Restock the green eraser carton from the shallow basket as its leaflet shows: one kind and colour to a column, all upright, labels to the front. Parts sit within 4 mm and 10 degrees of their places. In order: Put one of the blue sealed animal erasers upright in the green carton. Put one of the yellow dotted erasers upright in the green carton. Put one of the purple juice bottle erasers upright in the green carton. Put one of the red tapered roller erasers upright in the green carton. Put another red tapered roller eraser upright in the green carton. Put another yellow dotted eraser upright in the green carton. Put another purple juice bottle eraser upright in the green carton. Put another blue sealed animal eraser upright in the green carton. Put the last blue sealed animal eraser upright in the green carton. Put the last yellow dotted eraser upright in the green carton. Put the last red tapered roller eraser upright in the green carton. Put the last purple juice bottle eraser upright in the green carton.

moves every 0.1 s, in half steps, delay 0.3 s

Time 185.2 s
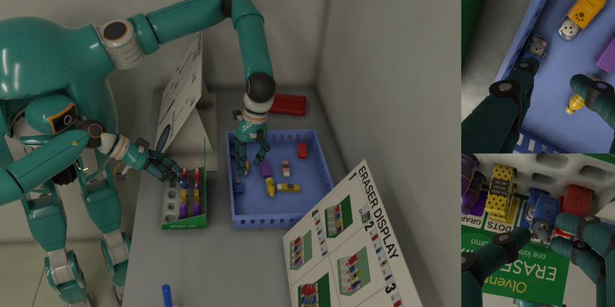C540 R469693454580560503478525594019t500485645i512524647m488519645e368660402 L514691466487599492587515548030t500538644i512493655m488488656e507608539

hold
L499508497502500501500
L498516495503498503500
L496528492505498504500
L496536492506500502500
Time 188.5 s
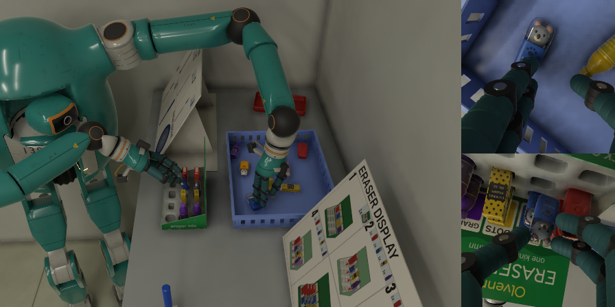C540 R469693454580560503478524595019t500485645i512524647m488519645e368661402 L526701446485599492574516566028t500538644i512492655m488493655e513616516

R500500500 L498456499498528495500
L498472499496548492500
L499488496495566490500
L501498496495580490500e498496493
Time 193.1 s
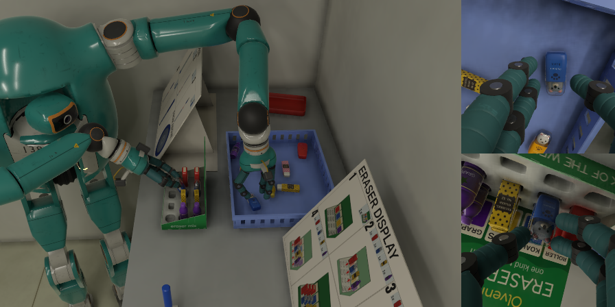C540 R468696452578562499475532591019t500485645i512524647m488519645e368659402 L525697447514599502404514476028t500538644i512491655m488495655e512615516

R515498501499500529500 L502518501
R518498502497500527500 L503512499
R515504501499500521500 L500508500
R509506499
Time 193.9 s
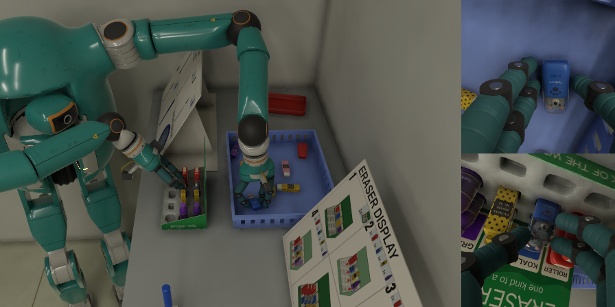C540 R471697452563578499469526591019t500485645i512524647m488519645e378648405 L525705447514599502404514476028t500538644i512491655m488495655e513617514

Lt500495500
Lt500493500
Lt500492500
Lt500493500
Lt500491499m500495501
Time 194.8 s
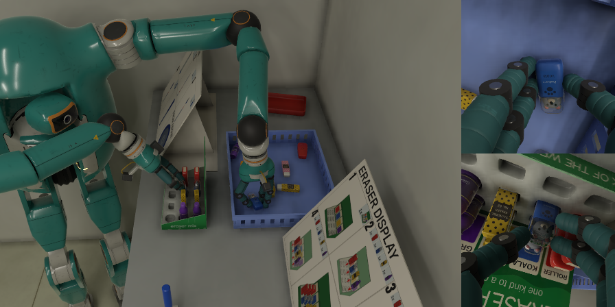C540 R471698453563578499469526591019t500485645i512524647m488519645e378649405 L525705447514599502404514476021t500530645i512490656m488493655e513617514

Lt500493499i500505499m500502500
hold
hold
Rt500503499m500496499 L500490500
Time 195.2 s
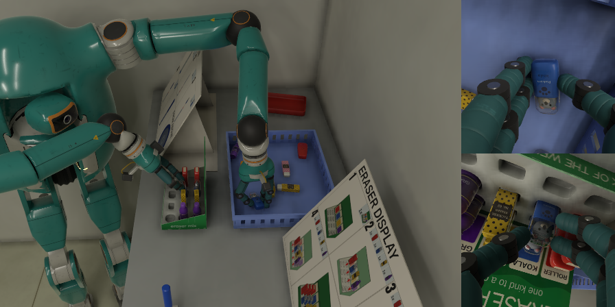C540 R471698453563578499469526591019t500485645i512524647m488519645e378649405 L525705447514599502404514476020t500525644i512487656m488489656e513617514

R500500500t500499500m500499500 L500472500
Rt500499500i500502500m500502500 L498446499
Rt500498500i500503500m500503500 L494430498
Ri500501500 L494440498
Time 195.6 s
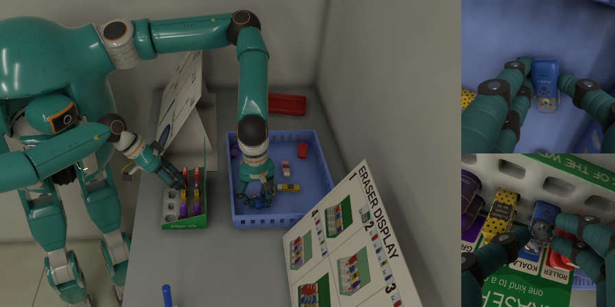C540 R471698453563578499469526591019t500484645i512524647m488519645e378649405 L525705447513599502404514476020t500525645i512487656m488490656e513617515

R500498500i500498500 L498460499t500493498
R500492500i500497500 L500482500
R500482500t500499500
R497472501t500496500m500499500
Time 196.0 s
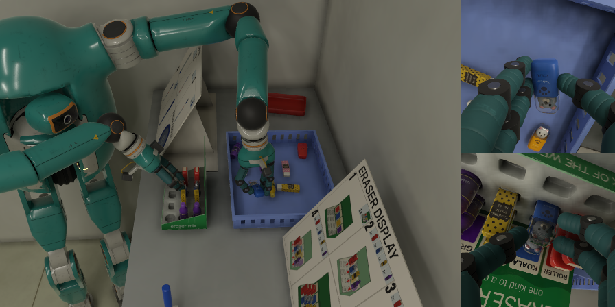C540 R471698453563578499469526591024t500482645i512525647m488521646e378649405 L524693447514599501404514476020t500525645i512487656m488490656e512613518

R496466501t500495500m500500501
R488466498
R484470499 L500500500
R487482500
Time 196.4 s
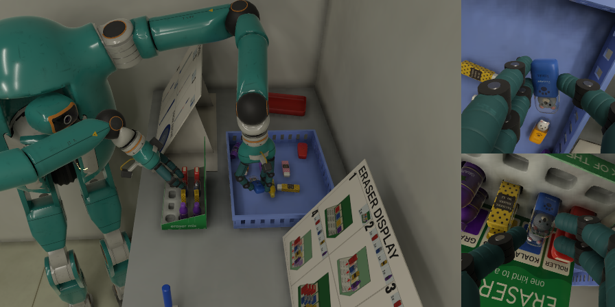C540 R471695453563578499469526591024t500481645i512523647m488522646e378647405 L524690447514599502404514476020t500525645i512487656m488490656e512612518

hold
R500498500
hold
R498498499502500501500 L500498500
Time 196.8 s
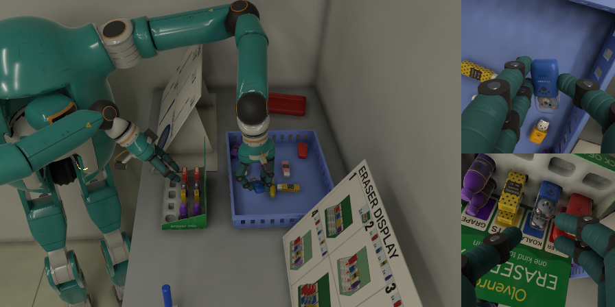C540 R468689452563578499469526591028t500477645i512523647m488522646e377644403 L524690447514599502404514476020t500525645i512487656m488490656e512612518

R495494496504502501500m500501500 L499490497497496501500
R492486491506508500500 L494482492495488502500
R496474475519520500500 L487474483487470502500
R503466459531534502500 L478472471479452506500
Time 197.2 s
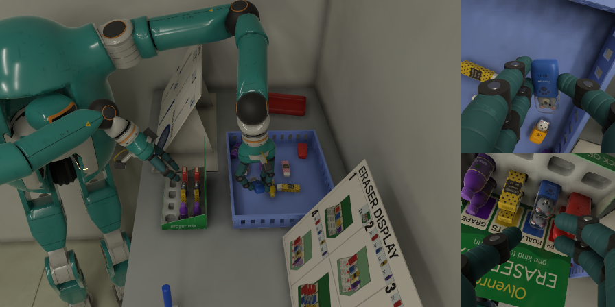C540 R468688453563578500469526591028t500477645i512523647m488522647e377643403 L524690447514599502404514476020t500525645i512487656m488490656e512612518

R517462444543546504500 L471472462473438510500
R525464439550554502500 L468476457470430513500
R528464436552558503500 L467478455469426517500
R526464435551558505500 L465478454469426521500e497490508
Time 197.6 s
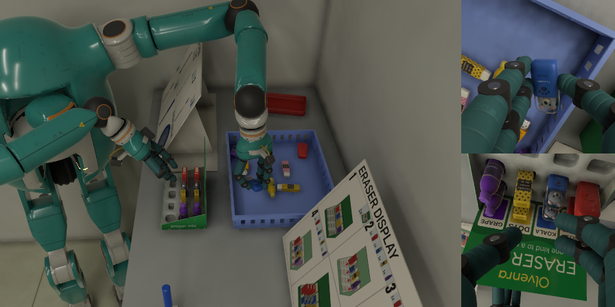C540 R467683447562578501483513598029t500477645i512523647m488523647e374644400 L521685443511599495411508456020t500525645i512487656m488490656e511611519

R529464434551556505500 L464478456470426526500
R529464434551556507500 L464478456471428528500
R527466433551558507500 L465480454472430533500
R528464436551558507500 L467478455473430535500
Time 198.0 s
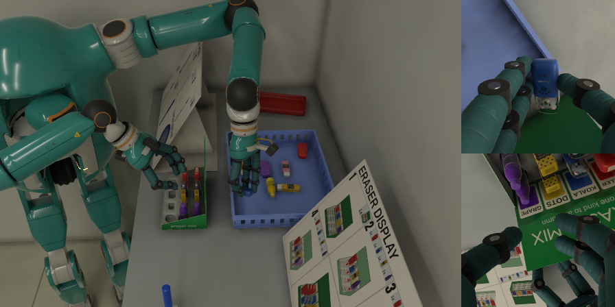C540 R473675434562579505524475594029t500477645i512523647m488523647e372647400 L513679433506597477447484417020t500525645i512487656m488490656e511609520

R528464436550556509500 L467478455476430540500
R528464436548556508500 L467478455475432542500
R528466438548556508500 L466480457477436543500
R526472441544552509500 L467482459479444542500
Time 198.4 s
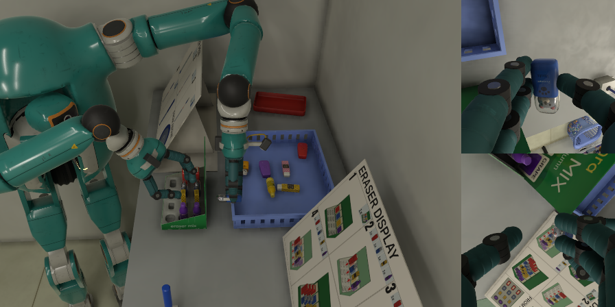C540 R478667419561579510560446559029t500477645i512523647m488523647e374646401 L505675423501591460502460409020t500525645i512487656m488490656e511609521

R527488458533538507500 L476486471486458533500e500496494
R527506476520524505500 L485492482492472525500
R528520493508512501500
R525524502 L501496498497496503500
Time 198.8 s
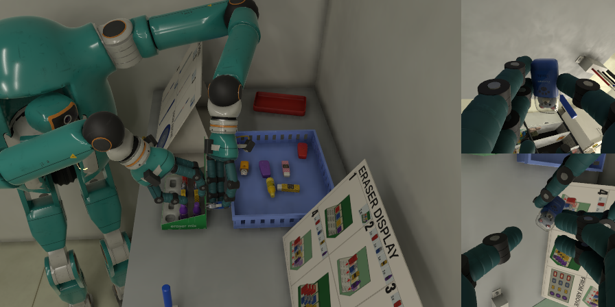C540 R484660406560579514578439508029t500477645i512523647m488523647e380640405 L498670413496583444556456430020t500525645i512487656m488490656e511610519

R517524506
R511516504 L500500500
hold
R503502499
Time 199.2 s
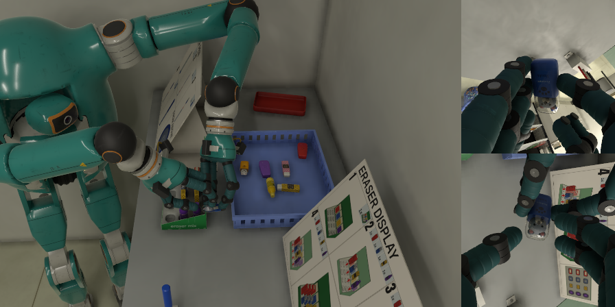C540 R490663403560578514580440493029t500477645i512523647m488523647e385638409 L496669411494580440569460439020t500525645i512487656m488490656e511609519

hold
hold
Rt500503501m500497501
Rt500507500m500493498
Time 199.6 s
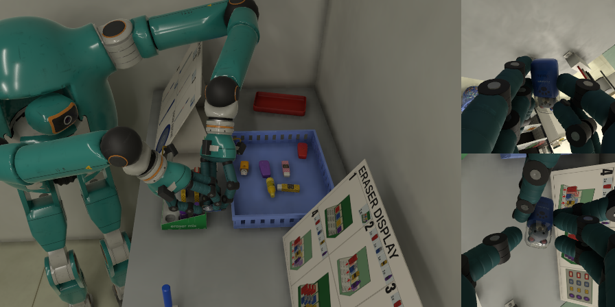C540 R492665403561578514579440494029t500477645i512523647m488523647e386639410 L496668411494580440569460440020t500525645i512487656m488490656e511609519

Rt500507499m500493498
Rt500508498m500493498
Rt500508498m500493498
R500500500
Rm500493497
hold
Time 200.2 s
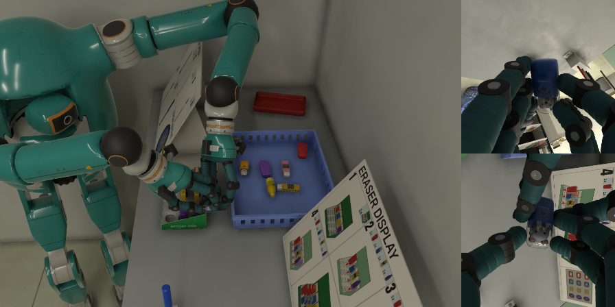C540 R491665403561578514580440494022t500481645i512523647m488518646e386639410 L496668411494580440569460440020t500525645i512487656m488490656e511609519

hold
Lt500507501i500499500m500499500
Lt500505499i500499500
Lt500504499i500500501
Lt500504499m500499500
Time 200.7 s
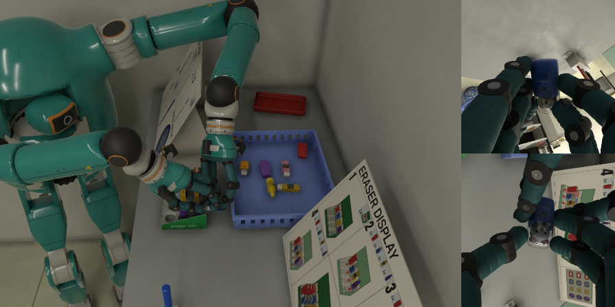C540 R491665403560578514580440494021t500482645i512523647m488518645e386639410 L496668411494580440569460440020t500525645i512487656m488490656e511609519

Lt500505499
Lt500506500
hold
Lt500502501
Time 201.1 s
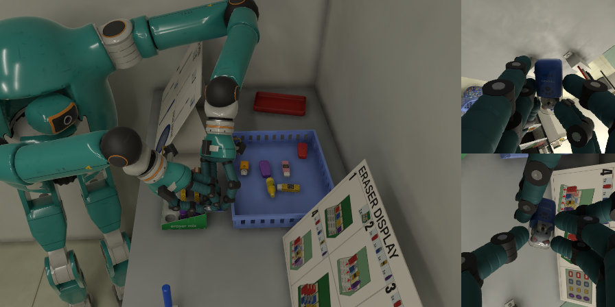C540 R491665403561578514579440494020t500483645i512523647m488519645e386639410 L496669411494580440569460439025t500531644i512485657m488492656e511609519

Lt500501501
Lt500501501
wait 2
R498500499 L499496508
R496498501 L502490520
R485492506496494501500 L507488536502492505500m500497501
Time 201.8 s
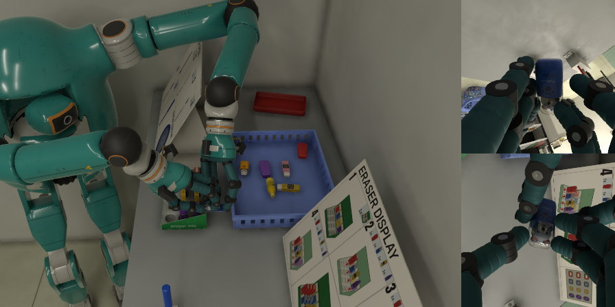C540 R491665403561578514579440494020t500483645i512523647m488519645e386639410 L496669411494580440569460439030t500538645i512488656m488493655e511609519

R475492512486484497500 L514490551506482513500
R461500529473468493500e460524467 L527502556511464525500t500499499
R448512546463456492500 L541514554516450535500t500498499
R443518557455446489500 L550522551519440538500t500498499
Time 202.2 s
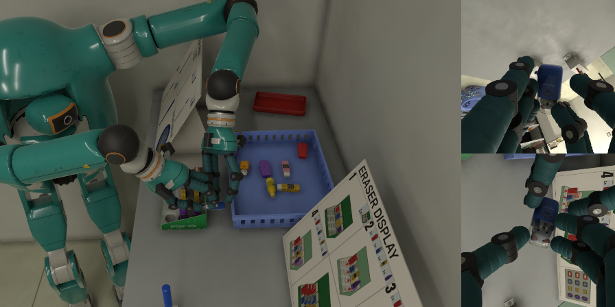C540 R489664404560579514580439498020t500484645i512523647m488519645e385639409 L497667417494580441572462442030t500538645i512488656m488492656e510608523

R442526558451442490500 L553528550519434538500t500497499
R443526561451442490500 L553526550517432537500
R445526564450442491500 L552526552517432536500
R448528567448442491500 L554526552518430534500
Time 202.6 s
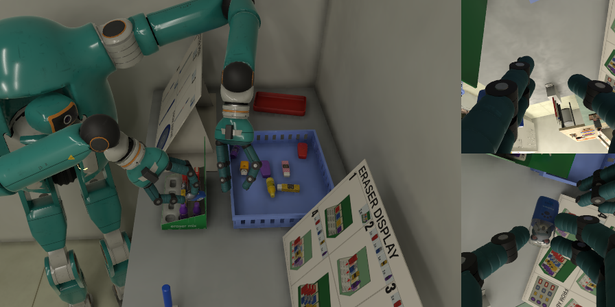C540 R478667414562578511568440542020t500484645i512523647m488519645e375646402 L506670428495586449596489473029t500536644i512488656m488490656e509607531

R451528568448442491500 L553526550519430532500
R455528569449442493500 L553526550518428529500
R461528571449442495500 L553526550518428527500
R467530573449442495500 L554526552517426525500
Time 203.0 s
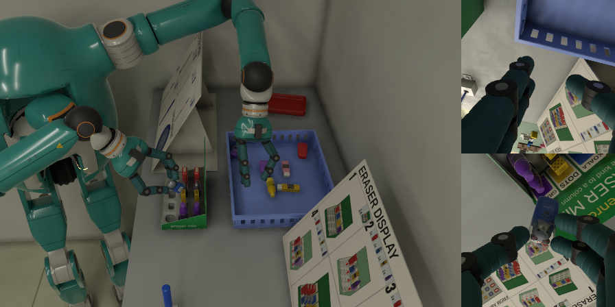C540 R467673429563577508536462585020t500484645i512523647m488519645e366651397 L518676439496591458596515525028t500534643i512488656m488490656e508607536

R473532573449444493500 L553526550518426523500
R487540563458456492500 L552526552516426520500
R501548547471468492500 L551528549515428518500
R512552527486482493500 L543532540514438515500
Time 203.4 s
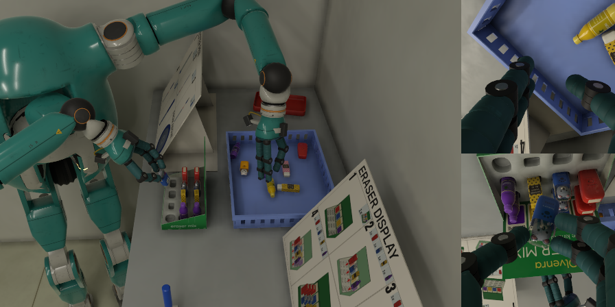C540 R459679444564577505493499600020t500484645i512523647m488519645e365649395 L530681450497595469564526573028t500534643i512488656m488490656e507608537

R516550510494492494500 L532536530511454510500
R513536500 L518530517507474504500
R506520500 L506522506502490501500
R503508499 L502512501
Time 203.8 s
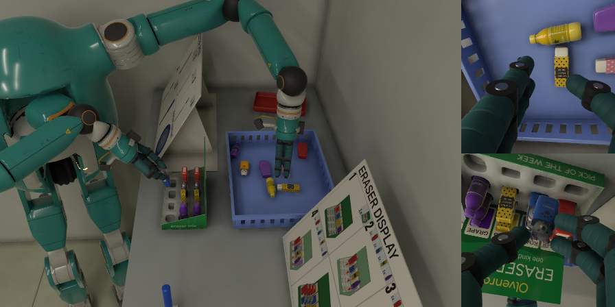C540 R460690453567574504474519595020t500484645i512523647m488519645e368650398 L540688460497598479518522596028t500534643i512488656m488490656e508609536

R502502501
hold
R500500500
hold
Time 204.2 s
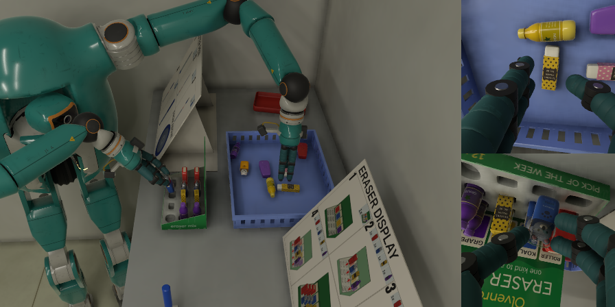C540 R461694453568573504473520594020t500484645i512523647m488519645e368653399 L542692462498598480510520598028t500534643i512488656m488490656e509610535

hold
Lt500494500
hold
hold
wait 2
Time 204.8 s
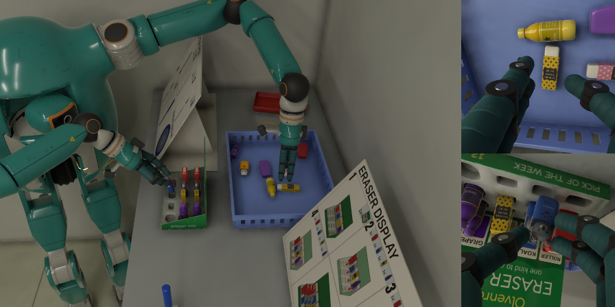C540 R461694453568573504473520594020t500484645i512523647m488519645e368653399 L542692462498598480510520597025t500531643i512488656m488490656e509610535

Lt500499500
hold
Lt500499499
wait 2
R503502499492498499500 L500506500498504499500
R503506497484496499500 L502512501494508500500
R503506499487498500500 L504526501494510500500
R500506500 L504536499494510498500t500501501e504504493
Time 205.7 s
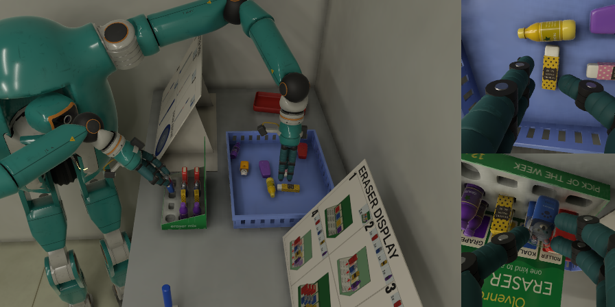C540 R461694453568573503473520594020t500484645i512523647m488519645e368653399 L542692461498598480510520597021t500527642i512488656m488490656e509610535

R500506500 L501540498496506499500e506504487
R498506499 L499536497
R496508501 L498532499
R498502499498500499500 L502518501
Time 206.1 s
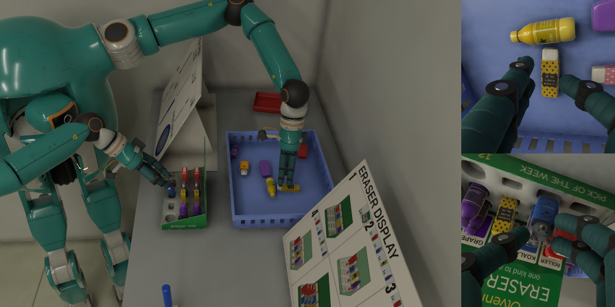C540 R462695452568573499472527592020t500484645i512523647m488519645e370652400 L542698461497597476517524595021t500527643i512488656m488490656e509611534

R498502499499500502500 L500514500
R498504499500500506500 L500514500
R504502499498500512500 L500510500t500499500
R510502501499500516500 L500506500
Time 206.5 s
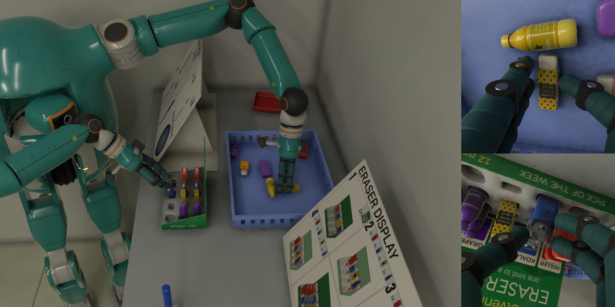C540 R461696452568573499472527592020t500484645i512523647m488519645e369653400 L542704461497597476517524595022t500528643i512488656m488490656e510613532

R512502502499500521500 Lt500499499
R515504501499500521500 L500502500
R515508501500500519500
R511510499498500518500
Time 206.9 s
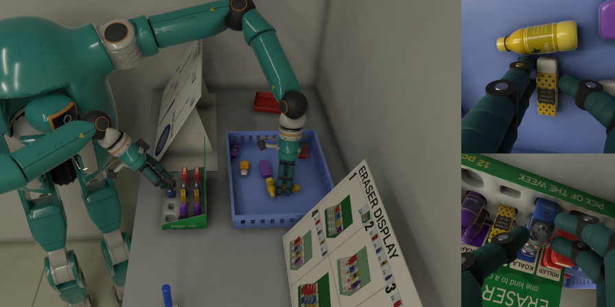C540 R462697452562579499470525592020t500484645i512523647m488519645e373650401 L542706461497597476517525595021t500527643i512488656m488490656e510613532

hold
R502502501501500504500
L500502500t500501501
R500502500500500500500
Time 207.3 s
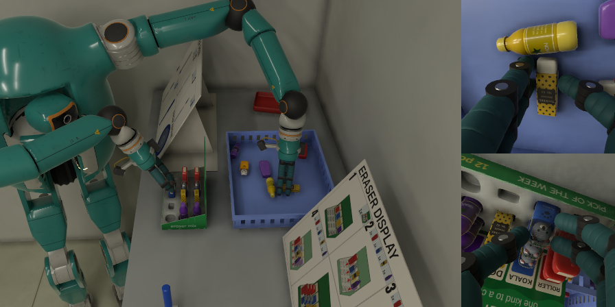C540 R465698452549587498466521592020t500484645i512523647m488519645e379646405 L542706461497597476517525595020t500527642i512488656m488490656e510613532

Lt500495501
Lt500496501
Lt500494500
Lt500493499
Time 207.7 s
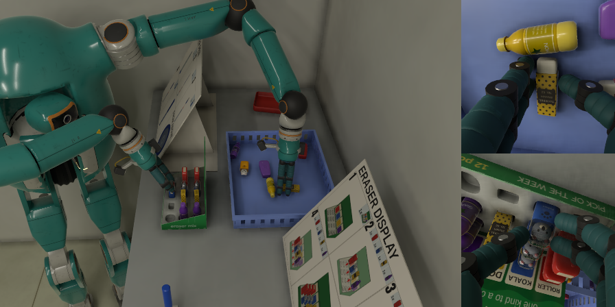C540 R465698452548588498466520592020t500483645i512523647m488519645e380645406 L542706461497597476517525595021t500527643i512488656m488490656e510613532

Lt500492498
Lt500492498
Lm500502500
Lt500495499i500501500
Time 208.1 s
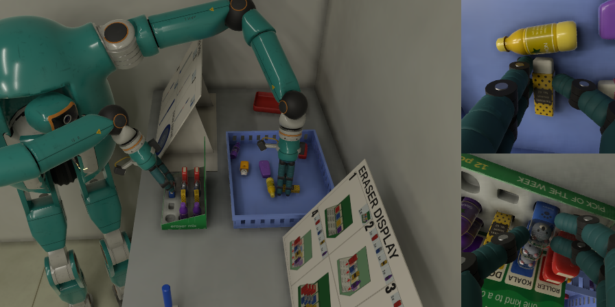C540 R465698453548588498466520592020t500483645i512523647m488518645e380645406 L542706461497597476517525595015t500521643i512488657m488489656e510613532

hold
hold
R500502500500502500500t500503499m500496499 L500488500
Rt500499500m500499500 L500472500
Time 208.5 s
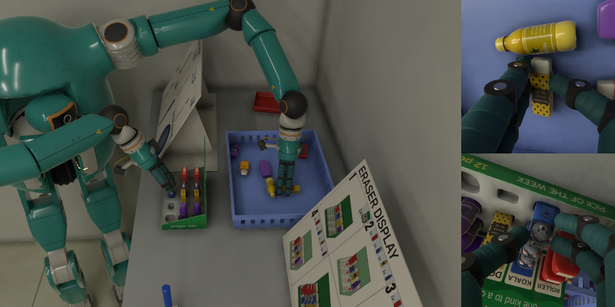C540 R465698453548588498466520592020t500483645i512523647m488519645e380645406 L542706461497597476517524595014t500518643i512486657m488488656e510613532

R500502500500502500500t500498500i500502500m500502500 L501446503
Rt500497500i500503500m500503500 L499430502
R500500500i500501500 L501440504
R502498501t500499500i500499500 L501462503
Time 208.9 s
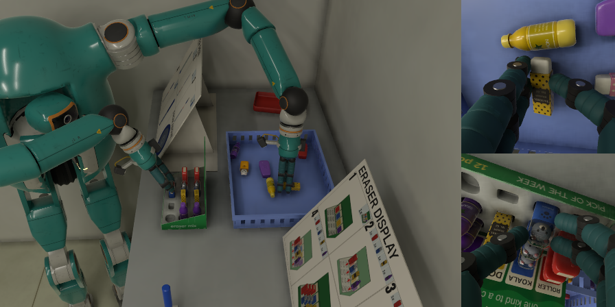C540 R465698453548588498467520592021t500483645i512523647m488519645e380645406 L542703461497597476517524595014t500518643i512486657m488488656e510612533

R502490501t500496500i500498500 L500482500
R500482500m500500501
R498472499
R494466498m500500501
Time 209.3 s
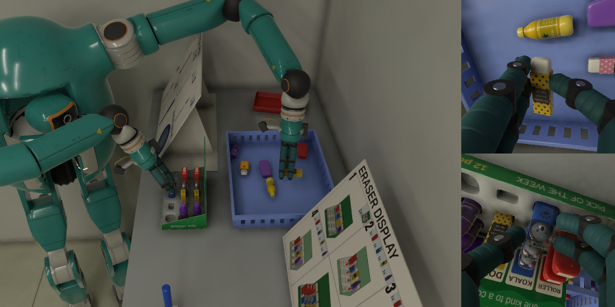C540 R465698453548588498467520592026t500480645i512524647m488522645e380645406 L542691462497597476517524595014t500518643i512486657m488488656e508609537

R487466500
R481470500m500501500
R487482500
hold
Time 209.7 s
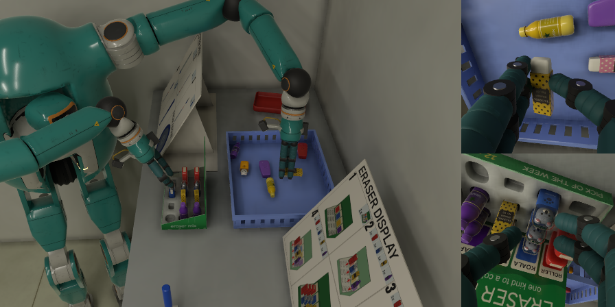C540 R464692452548588498467520592029t500476645i512523647m488522646e380642405 L542690462497597476517524595014t500518643i512486657m488488656e508609537

R500500500
hold
R500498500 L500498500
R495492496502502501500t500504499i500497499m500498500 L497490497498504499500
R492484491506508500500t500502500i500498500 L491482490497512497500
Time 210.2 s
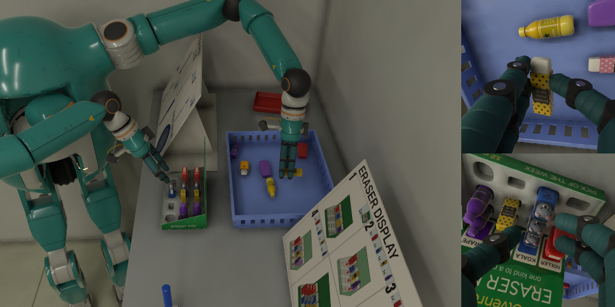C540 R462689453548588498467520592029t500476645i512523647m488523646e379640404 L542690462497597476517524595014t500518643i512486657m488488656e508609537

R498474476516522497500t500503500i500498500 L477474473494530492500
R508466458525538496500t500499500i500501500m500501500 L464470458489550488500
R521462444534550495500t500499500i500499500m500499500 L452470443487566483500
R531464439540556495500t500499500 L445474437484576478500
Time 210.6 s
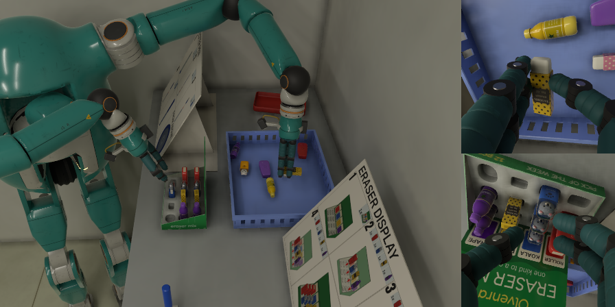C540 R461687452548588498470519594026t500478645i512521646m488522646e378639403 L541688461497597475521525594014t500518643i512486657m488488656e507608537

R535464434544558496500i500499500m500499500 L443476432483578475500
R535464434544560496500 L442476434481576475500
R533464433544560496500 L442478434482576473500
R533464435544558496500 L444478434481576470500
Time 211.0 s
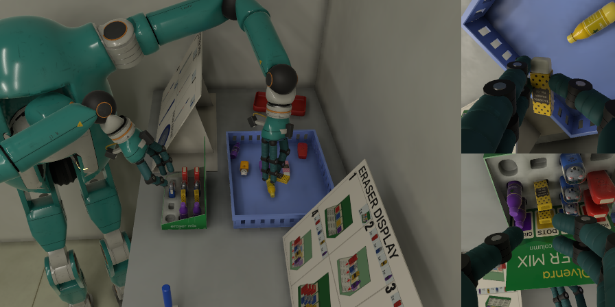C540 R465679441551586502504496600025t500478645i512521646m488521646e373642400 L531682450496594467564528571014t500518643i512486657m488488656e508608536

R535464436545556498500 L444476434479574468500
R535464436547556499500 L442478434480574466500e507496468
R535462434547556499500 L442476434481572464500
R533464433546556501500 L442476434479570461500
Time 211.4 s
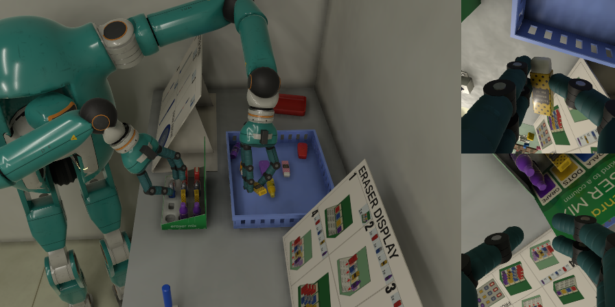C540 R473670424556583507550460577025t500478645i512520646m488520646e372644400 L517676434493589456598514513014t500518643i512486657m488488656e509609532

R534466438544554500500 L444478436479568461500
R534472444542550502500 L450480441481562462500
R533488458532536500500 L462484455484546471500
R530504474519522500500 L476490473489528482500
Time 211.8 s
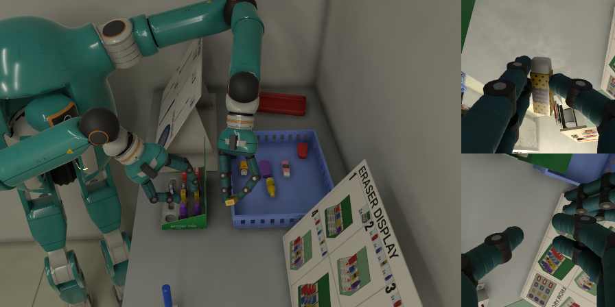C540 R480662410559580511574441532025t500478645i512520646m488520646e375642401 L504671419491584447591485460014t500518643i512486657m488488656e510608525

R528520493508512501500 L489496488494514492500
R527526503
R520524505
R511514504 L500500500
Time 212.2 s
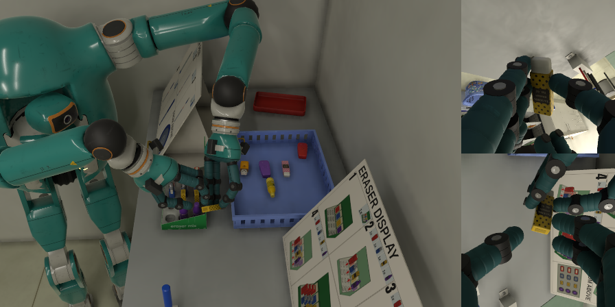C540 R487661402562577514578438501025t500478645i512520646m488521646e380639405 L497668411490580441570464438014t500518643i512486657m488488656e511610519

R504506499
hold
R500500500
hold
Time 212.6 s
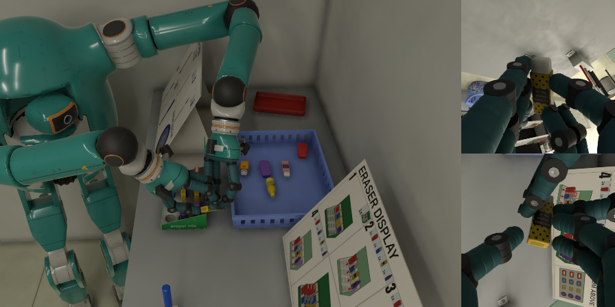C540 R490665403562578513578438500025t500478645i512520646m488521646e384639408 L497668411489580441570464438014t500518643i512486657m488488656e511610519

Rt500504501m500497501
Rt500507499m500493498
Rt500508499m500493498
Rt500508498m500493498
Rt500508498m500493497
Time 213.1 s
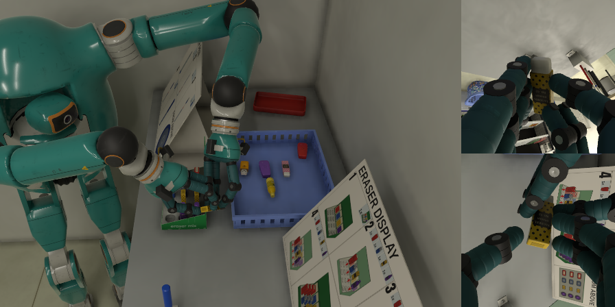C540 R490665403562577513578438500024t500479645i512520646m488520647e384639409 L497668411489580441570464438014t500518643i512486657m488488656e511610519

Rt500508497
Rt500507498
hold
hold
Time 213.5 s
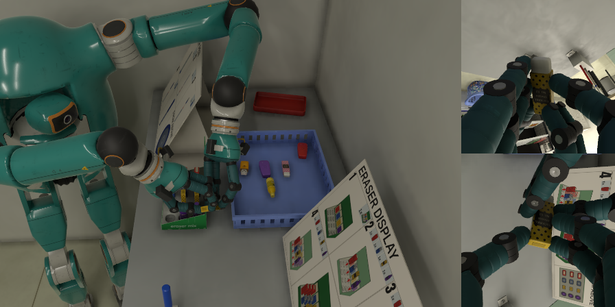C540 R490665403562578513578438500016t500485645i512520646m488516646e384640408 L497668411489580441570464438014t500518644i512486657m488488656e511610519

Rm500492497
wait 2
Lt500507501i500499500m500499500
Li500499500
Lt500506500i500499500
Lt500505500i500499500m500499500
